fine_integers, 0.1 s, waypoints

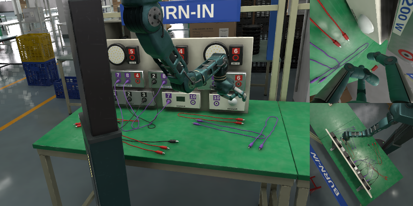R 612 156 129, 69 -17 -71, 69 -17 71, 37, tips 0 30 106, 22 13 152, -22 12 153. Base. Camera -232 -895 676, 32 87 -39, 93 -37 -7
61234,15577,12902,19304,15086,6218,3686,0,2978,10605,2211,1276,15247,-2156,1245,15275,0,0,0

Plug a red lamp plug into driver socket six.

61227,15582,9734,19240,15100,6241,3651,0,2968,10626,2156,1221,15267,-2194,1243,15286,-20,0,1
